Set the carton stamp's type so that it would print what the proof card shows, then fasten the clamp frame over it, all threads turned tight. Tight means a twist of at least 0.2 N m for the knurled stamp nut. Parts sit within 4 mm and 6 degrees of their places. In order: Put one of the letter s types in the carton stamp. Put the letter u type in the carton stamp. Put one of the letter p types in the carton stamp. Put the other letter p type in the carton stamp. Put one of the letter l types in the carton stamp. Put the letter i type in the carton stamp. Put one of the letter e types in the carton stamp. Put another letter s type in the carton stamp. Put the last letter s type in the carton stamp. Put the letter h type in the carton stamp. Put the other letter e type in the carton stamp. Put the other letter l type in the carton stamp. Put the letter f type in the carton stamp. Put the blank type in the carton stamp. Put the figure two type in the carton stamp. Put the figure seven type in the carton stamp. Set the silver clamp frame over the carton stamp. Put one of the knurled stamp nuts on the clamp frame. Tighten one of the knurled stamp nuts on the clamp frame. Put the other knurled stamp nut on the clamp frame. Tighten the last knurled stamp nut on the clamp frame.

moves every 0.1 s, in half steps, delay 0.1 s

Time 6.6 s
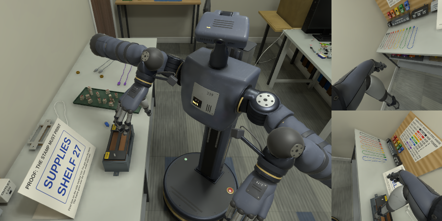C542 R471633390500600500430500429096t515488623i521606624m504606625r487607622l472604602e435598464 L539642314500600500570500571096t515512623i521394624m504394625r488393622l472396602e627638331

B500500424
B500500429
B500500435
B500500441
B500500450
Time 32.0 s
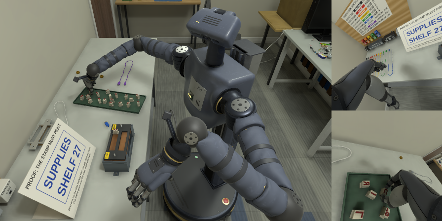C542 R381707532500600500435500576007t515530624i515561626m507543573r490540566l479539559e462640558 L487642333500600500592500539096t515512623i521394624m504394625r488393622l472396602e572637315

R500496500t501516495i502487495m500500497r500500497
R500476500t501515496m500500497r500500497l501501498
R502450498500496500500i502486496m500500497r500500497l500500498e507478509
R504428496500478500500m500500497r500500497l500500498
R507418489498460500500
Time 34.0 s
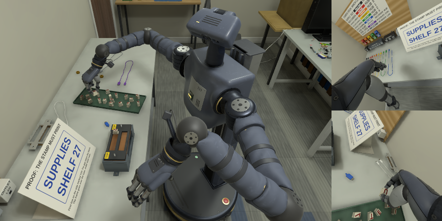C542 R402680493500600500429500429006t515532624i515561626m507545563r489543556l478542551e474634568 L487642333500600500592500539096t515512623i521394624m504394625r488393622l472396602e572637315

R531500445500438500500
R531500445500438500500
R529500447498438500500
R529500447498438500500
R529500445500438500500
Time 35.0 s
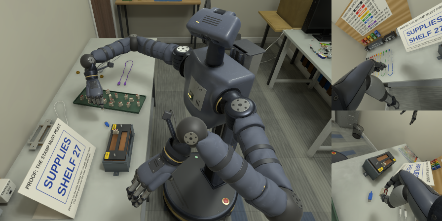C542 R418680464500600500536500407006t515532624i515561626m507545563r489543556l478542551e454636548 L487642333500600500592500539096t515512623i521394624m504394625r488393622l472396602e571638315

R533498441500438500500e459502424
R534500439500438500500e462504419
R534500439500438500500e466498415
R534500437502438500500
R536500434502438500500
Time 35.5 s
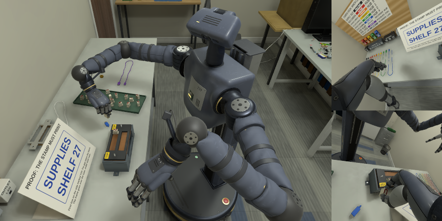C542 R427680448500600500581500442006t515532624i515561626m507545563r489543556l478542551e444636527 L487642333500600500592500539096t515512623i521394624m504394625r488393622l472396602e572637315

R538500430500440500500
R538502432500442500500
R531510443500454500500
R522516460500470500500
R512512481500486502500
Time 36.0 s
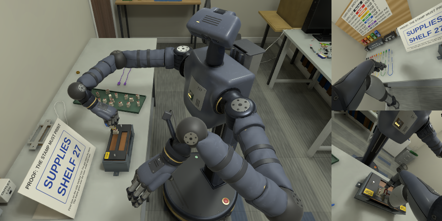C542 R437681431501600500600499491006t515532624i515561626m507545563r489543556l478542551e439637501 L488642332500600500592500539096t515512623i521394624m504394625r488393622l472396602e572637315

hold
hold
hold
R500500500
hold
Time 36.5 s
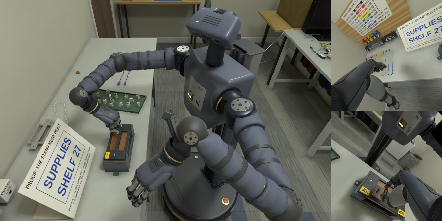C542 R438682428500600500600500497006t515532624i515561626m507545563r489543556l478542551e439638498 L487642333500600500592500539096t515512623i521394624m504394625r488393622l472396602e572637315

hold
hold
hold
R502506498500500498500e500498498
R502512498e500502496
R500518498e500504496
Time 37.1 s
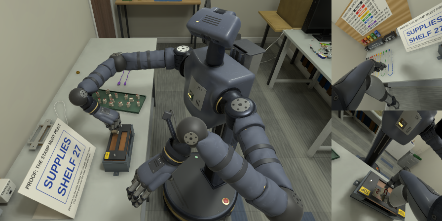C542 R438683428501600500600499497006t515532624i515561626m507545563r489543556l478542551e439637498 L488642332500600500592500539096t515512623i521394624m504394625r488393622l472396602e572637315

R500522500
R500520500
R500520502
R500518502
R500514502
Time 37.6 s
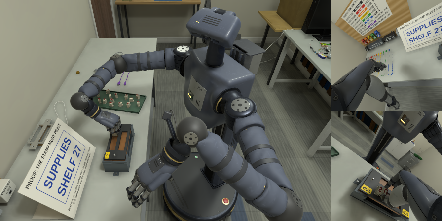C542 R438689428501600500600499497006t515532624i515561626m507545563r489543556l478542551e439640497 L487642332500600500592500539096t515512623i521394624m504394625r488393622l472396602e572638315

R500510502
R500508502
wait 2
Rt501511497i502489497
Rt500504499i500496499
Rt500499500i500501500
Rt500498500i500502500
Rt500497500i500503500
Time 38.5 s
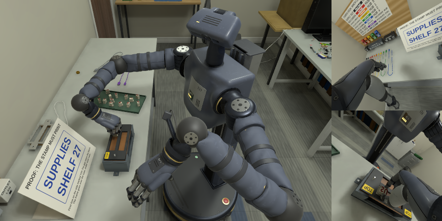C542 R438690428501600500600499497008t515530624i515562626m507545563r489543556l478542551e439641498 L488642333500600500592500539096t515512623i521394624m504394625r488393622l472396602e572638315

Rt500496500i499503500
Rt500498500i499503500m500500501r500499501l500500501
Ri500502500m500499505r500498504l501498503
Rm500497506r500499503l501497504
Rm499499507r500499506l501497504
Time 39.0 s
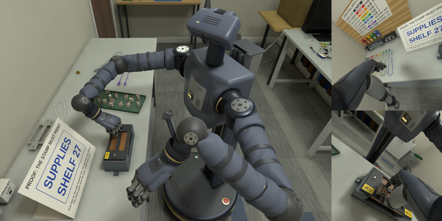C542 R438691428501600500600499497014t515527624i515567626m507544564r490542557l478541552e439641498 L487642332500600500592500539096t515512623i521394624m504394625r488393622l472396602e571638315

Rm499500504l500499505
R500494500r500500504l500501503
R500488502m500500502r500500502l500501503
R500472502500502500500m500500502r500500502
R501460506500510500500m500500502
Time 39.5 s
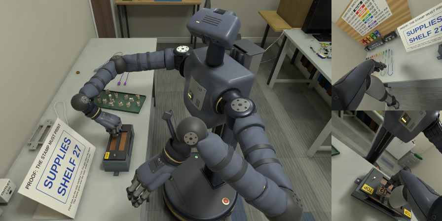C542 R438689428501600500600499497013t515527624i515567626m506543571r490541564l478539559e439641498 L487642332500600500592500539096t515512623i521394624m504394625r488393622l472396602e571638315

R499456530500532500500m500501502
R495462557500552500500r500499501e505480600
R493476573500560498500m500501502
R493490577500562498500
R495498571500562498500
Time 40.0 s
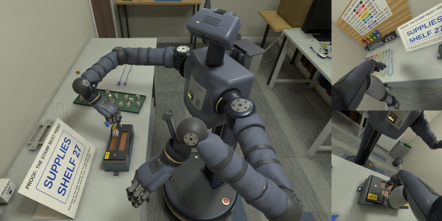C542 R437680438500600500594500465014t515527624i515567626m506543574r490540566l478539560e441636516 L487642333500600500592500539096t515512623i521394624m504394625r488393622l472396602e572638315

R494500567500562500500
R494500565500562500500e548490606
R494500565500562500500
R494498565500562498500
R496500565500562498500
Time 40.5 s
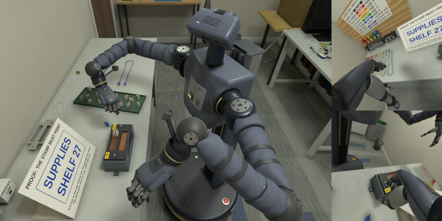C542 R436680456500600500559500419014t515527624i515567626m506544574r490540566l478539560e452636545 L487642332500600500592500539096t515512623i521394624m504394625r488393622l472396602e571638315

R496500563500562500500
R496500563500562500500
R494500563500562500500
R494502561500560500500
R496504561502560500500
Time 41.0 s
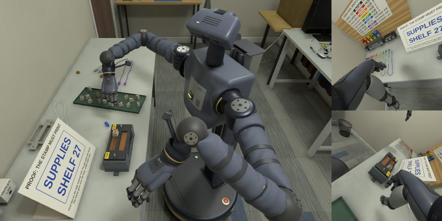C542 R434680473501600499505499400014t515527624i515567626m506544574r490540566l478539560e470635565 L488642333500600500592500539096t515512623i521394624m504394625r488393622l472396602e571638315

R496506563502562500500
R494510565500562500500
R494516565500562500500
R496526563500562500500
R495536559502562500500
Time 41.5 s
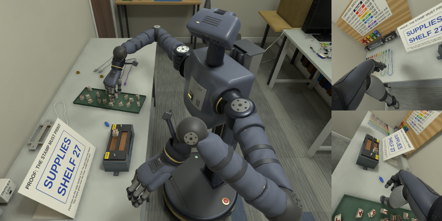C542 R433682490500600499450500413014t515527624i515567626m506544574r490540566l478539560e490634577 L488642333500600500592500539096t515512623i521394624m504394625r488393622l472396602e571638315

R497550551502562500500
R498562538500560500500
R498562522500544500500
R499550510500526500500
R500530502
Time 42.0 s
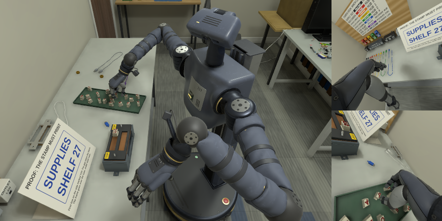C542 R432696502500600500414500450014t515527624i515567626m506544574r490540566l478539560e498632580 L488642333500600500592500539096t515512623i521394624m504394625r488393622l472396602e571638315

hold
hold
hold
hold
hold
R500518500
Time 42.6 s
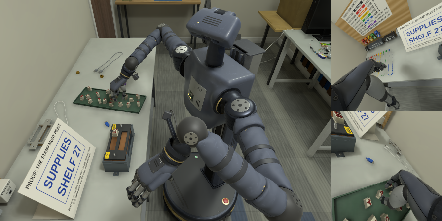C542 R432700502500600500411500454014t515527624i515567626m506544574r490540566l478539560e497633579 L488642333500600500592500539096t515512623i521394624m504394625r488393622l472396602e571638315

R500536502
R500538502
R500530500
R500518500
hold
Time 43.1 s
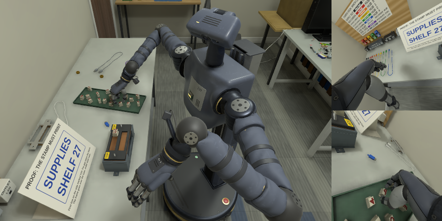C542 R432707503500600500411500454014t515527624i515567626m506544574r490540566l478539560e495633579 L487642333500600500592500539096t515512623i521394624m504394625r488393622l472396602e571638315

hold
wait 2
Rt500504500i500494500
Rt500505500i500493500
Rt500505500i501493499
Rt500500499
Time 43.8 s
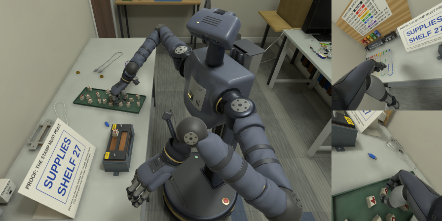C542 R432708503500600500411500454009t515530624i515563626m506544574r490540566l478539560e495633579 L487642333500600500592500539096t515512623i521394624m504394625r488393622l472396602e571638315

Rt500505499i501492498m500500499r500500499l501500499
Rt501512497i501488497m500500497r500500497l501500497
R500496500t502516495i502486495
R500476500m500500497r500500497l501500497
R500450498500502500500t502516495i503485495m500500497r500500497e515502507
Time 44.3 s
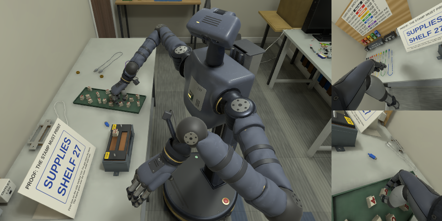C542 R432707503500600500411500454007t515530624i515560626m506544572r490540564l479539557e495633579 L487642333500600500592500539096t515512623i521394624m504394625r488393622l472396602e571638315

R499424494500506500500m500500497l501501498e513504507
R497408484500510500500t501515496m500500497r500500497l500500498
R490410463502512500500
R482424439502514500500m500500497r500501497l500500498
R474446416500516500500
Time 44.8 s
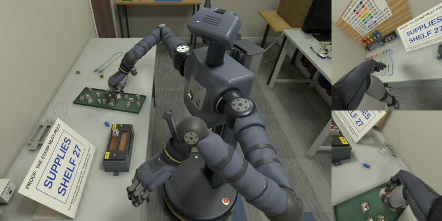C542 R431688499500600500409500460006t515531624i517560626m506544568r490540560l479539554e495633578 L488641333500600500592500539096t515512623i521394624m504394625r488393622l472396602e572638315

R471470402500518500500t502515496m500500497r500501498l500501498
R472488396500518500500
R478496394500518500500t503515496m500501498r500501499l500501499e383498407
R490500392500518500500e394496395
R500500392500518500500e407496388
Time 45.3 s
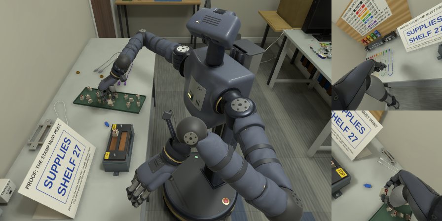C542 R424680474500600500403500475006t515531624i517561626m506544564r490541557l478541552e464634560 L487642333500600500592500539096t515512623i521394624m504394625r488393622l472396602e572637315

R512500392500518500500m500500499r500501499l500501499
R522498393500518500500
R534500396500518500500
R543500400500518502500e454500372
R545502405500516502500e468496374
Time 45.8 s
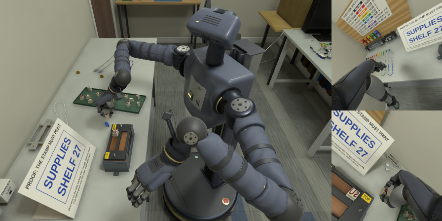C542 R428680445500600500400500492007t516531624i517561626m506545563r490542556l478542551e444634528 L487642333500600500592500539096t515512623i521394624m504394625r488393622l472396602e572637315

R542502414500512500500e481484387
R532508433500508498500e492476412
R520516458500506500500e497486444
R508512481e499502472
R504504496e499502494 L500498502
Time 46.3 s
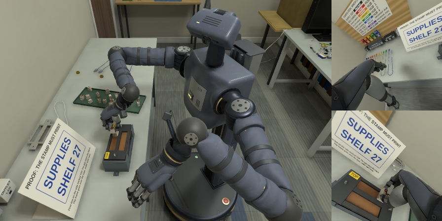C542 R438682425500600500400500502007t516531624i517561626m506545563r490542556l478542551e439631502 L488642332500600500592500539096t515512623i521394624m504394625r488393622l472396602e571638315

hold
hold
hold
hold
hold
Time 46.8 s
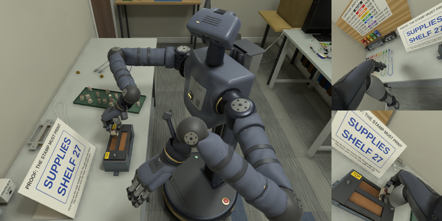C542 R438682424500600500400500502007t516531624i517561626m506545563r490542556l478542551e439631501 L488642332500600500592500539096t515512623i521394624m504394625r488393622l472396602e571638315

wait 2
R500504500502504500500
R498510500502508502500e501492486
R500516500e501484490
R500520500500502502500e501488492
R500522502
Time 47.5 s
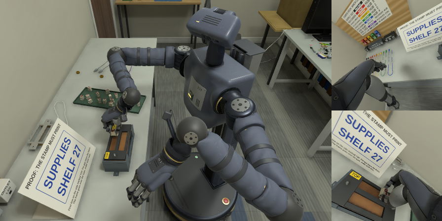C542 R438684424499600501400499506007t516531624i517561626m506545563r490542556l478542551e439630499 L488642332500600500592500539096t515512623i521394624m504394625r488393622l472396602e572638315

R500520502t503515495i501485495r499501500
R500518502
R500514502
R500510502 L500500500
R500508502
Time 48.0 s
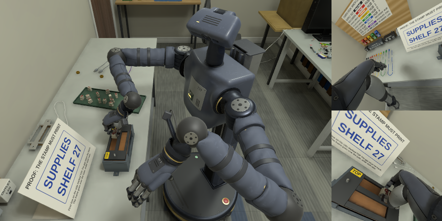C542 R438689425498600501400498506006t517531624i515561626m507545563r490543556l478542551e439631499 L488642332500600500592500539096t515512623i521394624m504394625r488393622l472396602e572637315

hold
hold
R500490502
R500474502
R500462502
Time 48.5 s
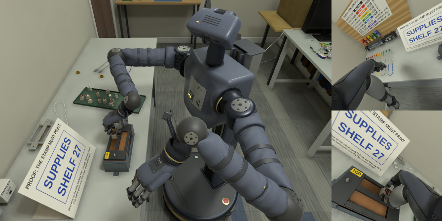C542 R438689425499600501400498506006t517532624i515561626m507545563r490543556l478542551e439631499 L488642332500600500592500539096t515512623i521394624m504394625r488393622l472396602e572638315

R500464502t500514496
R500478500
hold
hold
hold
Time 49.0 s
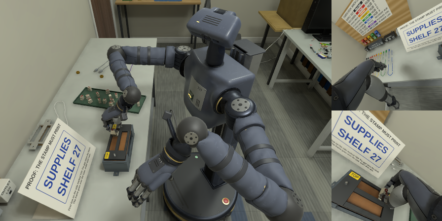C542 R438682425498600501400498506007t517531624i515561626m507545563r490543556l478542551e439628500 L488642332500600500592500539096t515512623i521394624m504394625r488393622l472396602e572638315

hold
R502504498500488502500
R502510496500480504500
R500516498500484504500
R500522500e500502502
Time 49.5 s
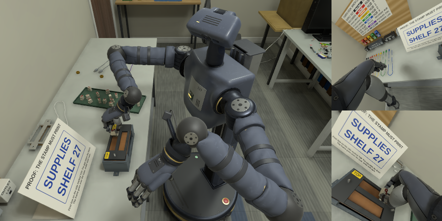C542 R438684424496600501400497497007t517531624i515561626m507545563r490543556l478542551e439629501 L488642332500600500592500539096t515512623i521394624m504394625r488393622l472396602e572638315

R500522500e500506498
R500520500t499514496i503484495e500506498
R500518502e500506500
R500514502e500510500
R500508502
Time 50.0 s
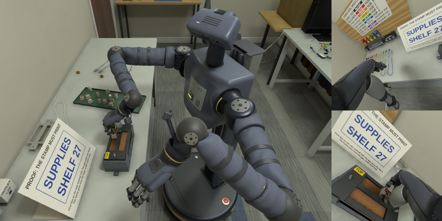C542 R438689425496600501400496496007t515531624i516560626m506545563r490543556l478542551e439630501 L488642332500600500592500539096t515512623i521394624m504394625r488393622l472396602e571638315

R500508504
R500506504
hold
hold
Rt501508498i501492497
Rt500499500i500499500
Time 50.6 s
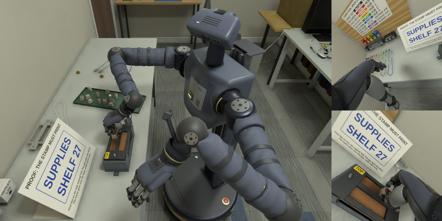C542 R438690425496600501400496496007t516531624i516561626m507545563r490543556l478542551e439631502 L488642332500600500592500539096t515512623i521394624m504394625r488393622l472396602e571638315

Rt500498500i500501500
Rt500497500i500502500
Rt500497500i500503500
Rt499496500i499506499m500500502r500499502l500499501
R500500498t499499500i499504499m500497504r500500504l501497503
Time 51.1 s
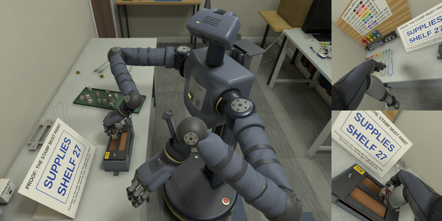C542 R438690425496600501400496496012t516528624i516564626m507545563r490543556l478542551e439631502 L488642332500600500592500539096t515512623i521394624m504394625r488393622l472396602e571638315

Rm500500505r500499503l500499504
R500498500m500500506r500498506l501499503
R500494500i500499500m500500505l501499505
R500482500m500500502r500499505
R500466502500498500500m500500502r500500502l500500504
